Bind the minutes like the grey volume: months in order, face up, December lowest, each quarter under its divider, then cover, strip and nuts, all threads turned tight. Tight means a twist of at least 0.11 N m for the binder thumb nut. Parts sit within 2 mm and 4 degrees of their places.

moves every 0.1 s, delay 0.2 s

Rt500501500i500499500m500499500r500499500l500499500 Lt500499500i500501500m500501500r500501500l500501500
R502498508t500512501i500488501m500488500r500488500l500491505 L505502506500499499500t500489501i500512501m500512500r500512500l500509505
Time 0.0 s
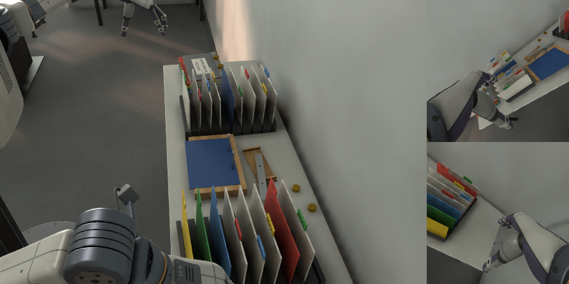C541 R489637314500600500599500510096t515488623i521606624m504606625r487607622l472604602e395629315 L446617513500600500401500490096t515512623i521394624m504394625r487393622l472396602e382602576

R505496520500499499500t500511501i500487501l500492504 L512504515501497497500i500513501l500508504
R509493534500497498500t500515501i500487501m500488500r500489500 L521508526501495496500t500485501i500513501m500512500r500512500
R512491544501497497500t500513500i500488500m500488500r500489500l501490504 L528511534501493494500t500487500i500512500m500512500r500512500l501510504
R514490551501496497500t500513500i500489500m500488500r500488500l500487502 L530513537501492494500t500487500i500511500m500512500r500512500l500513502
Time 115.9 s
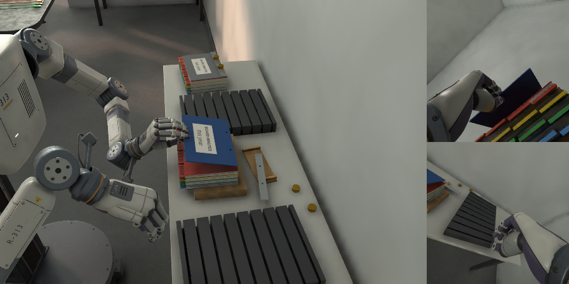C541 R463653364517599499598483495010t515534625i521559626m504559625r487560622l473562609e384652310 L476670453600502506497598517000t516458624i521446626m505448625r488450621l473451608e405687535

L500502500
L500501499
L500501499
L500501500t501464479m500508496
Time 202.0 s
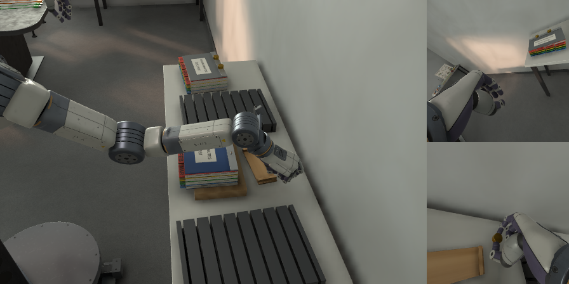C541 R546690435508598516598495480010t518529607i519563609m506545563r490543556l478542551e439663438 L362633582512599512432517429010t515465624i521441626m504440625r488440621l472438609e267629567

R465476509501449501500
R464478510501450501500
R463480510501449501500
R463483510501450501500
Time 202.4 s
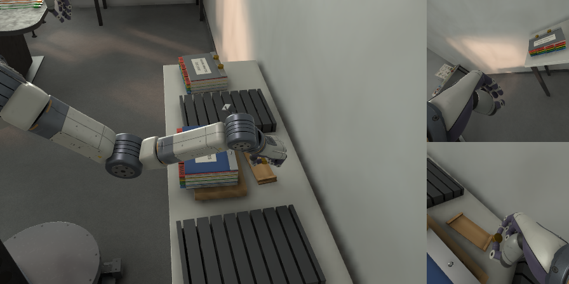C541 R530680439495599516584495554010t518529607i519563609m506545563r490543556l478542551e440665426 L362633582512599513432517429010t515465624i521441626m504440625r488440621l472438609e267629567

R463485510501450501500
R468489509500459501500e511491482
R476494507500470501500e507494478
R485498503500482501500e504496482
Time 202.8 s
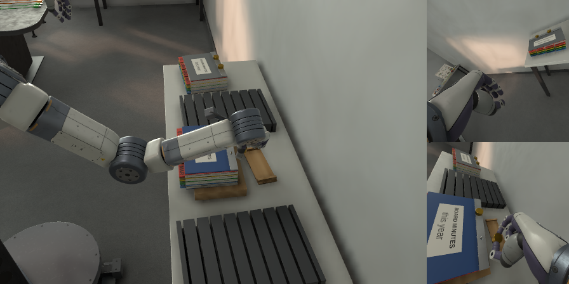C541 R517674443487599511539495592010t518529607i519563609m506545563r490543556l478542551e444662421 L362633582512599513432517429010t515465624i521441626m504440625r488440621l472438609e267629567

Re502497491
R499501500
hold
hold
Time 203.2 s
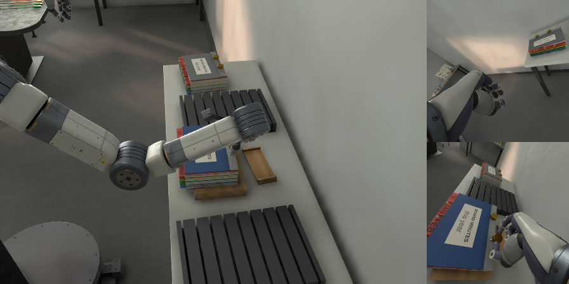C541 R511673444484599507518496598010t518529607i519563609m506545563r490543556l478542551e445661415 L362633582512598513432517429010t515465624i521441626m504440625r488440621l472438609e267629567

hold
R499503500
R498506501e497504494
R497508502e496505491
R497508501e496504490
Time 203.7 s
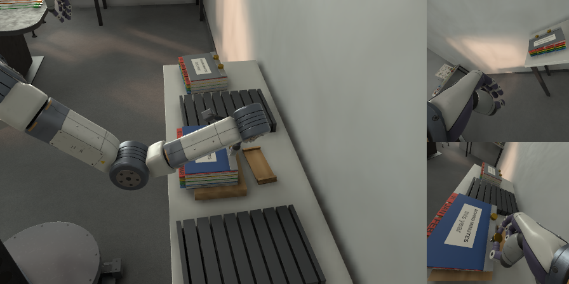C541 R511674445484598507519496598010t518529607i519563609m506545563r490543556l478542551e445661415 L362633582512599513432517429010t515465624i521441626m504440625r488440621l472438609e267629567

R498506500e497502491
R499505500e499501492
R500504500e499501492
R500505500e499501492
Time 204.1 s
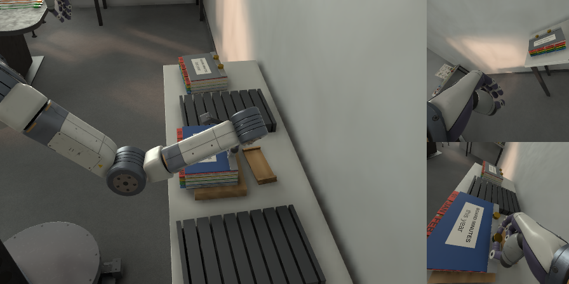C541 R510677445484598507519496598010t518529607i519563609m506545563r490543556l478542551e443663410 L362633582512599513432517429010t515465624i521441626m504440625r488440621l472438609e267629567

R500504500e499500492
R500504500e500500492
hold
hold
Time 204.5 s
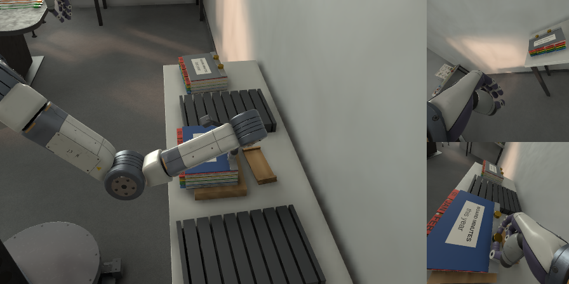C541 R510678445484598507519496598009t518529607i519563609m506545563r490543556l478542551e443663408 L362633582512599513432517429010t515465624i521441626m504440625r488440621l472438609e267629567

hold
R500500498501513500500e491507488
R500500498500527500500
R499500498500542500500
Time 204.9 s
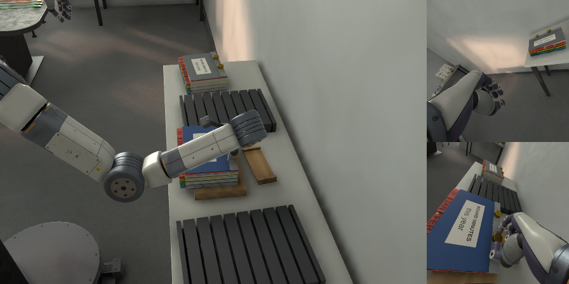C541 R510679445484598507519496598009t518530607i519563609m506545563r490543556l478542551e443663407 L362633582512599513432517429010t515465624i521441626m504440625r488440621l472438609e267629567

R499500498500553500500
R499500498501559500500
R498500498500559500500e463526525
R498500498500559500500
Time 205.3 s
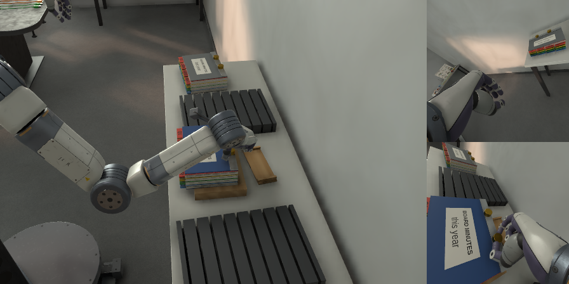C541 R510679445491598515573496569009t518530607i519563609m506545563r490543556l478542551e428675406 L362633582512599513432517429010t515465624i521441626m504440625r488440621l472438609e267629567

R498500499500559500500
R498500500500559500500e484506537
R498500500500559501500e498499526
R499500500499560500500e508493526
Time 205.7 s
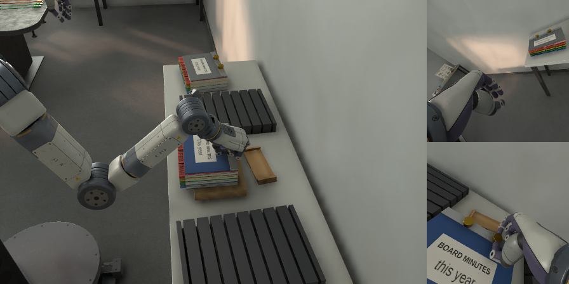C541 R510679445504598518600496504009t518530607i519563609m506545563r490543556l478542551e419680417 L362633582512599513432517429010t515465624i521441626m504440625r488440621l472438609e267629567

R499500500499560500500
R499500501499560500500
R500500501500560500500
R500500501499560500500
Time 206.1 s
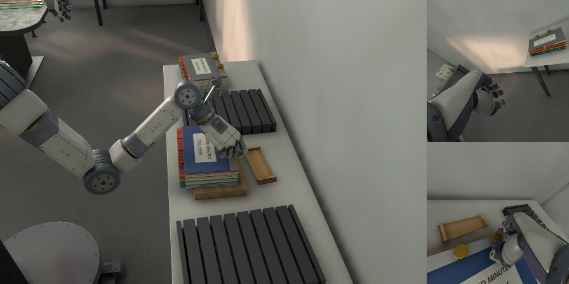C541 R510679445515598510571496430009t518529607i519563609m506545563r490543556l478542551e420678430 L362633582512599513432517429010t515465624i521441626m504440625r488440621l472438609e267629567

R501500500499556501500t502508496i501490495e522458552
R501500500499542501500t501503499i500496499e516462544
R500500501500523501500t500499500i500501500e508475528
R500500500500510500500t500496501i500503500
